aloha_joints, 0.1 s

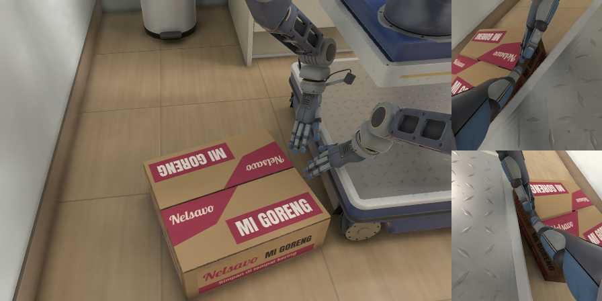R joints -31 96 2 132 -17 -67 2, 310 27 160, -38 0 -92, 68 68 -28, 25, tips 47 87 62, 23 121 81, 4 129 85, -15 122 82. L joints 87 103 8 134 -16 -41 -84, 280 154 155, -33 -20 -92, -93 23 28, 24, tips 47 -87 62, 22 -118 84, 3 -129 85, -15 -122 82. Torso joints 137. Camera 649 767 855, -8 -71 -70, -99 12 -1
[1.527, 1.806, 0.136, 2.334, -0.279, -0.722, -1.471, 0.29, 0.047, -0.087, 0.062, 0.022, -0.118, 0.084, 0.003, -0.129, 0.085, -0.015, -0.122, 0.082, -0.534, 1.676, 0.031, 2.300, -0.303, -1.165, 0.030, 0.31, 0.047, 0.087, 0.062, 0.023, 0.121, 0.081, 0.004, 0.129, 0.085, -0.015, 0.122, 0.082, 0.137]

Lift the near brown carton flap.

[1.505, 1.817, 0.158, 2.290, -0.264, -0.693, -1.457, 0.29, 0.047, -0.087, 0.062, 0.022, -0.120, 0.082, 0.003, -0.129, 0.085, -0.015, -0.122, 0.082, -0.534, 1.676, 0.031, 2.300, -0.303, -1.165, 0.030, 0.31, 0.048, 0.087, 0.062, 0.023, 0.121, 0.082, 0.004, 0.129, 0.085, -0.015, 0.122, 0.082, 0.137]
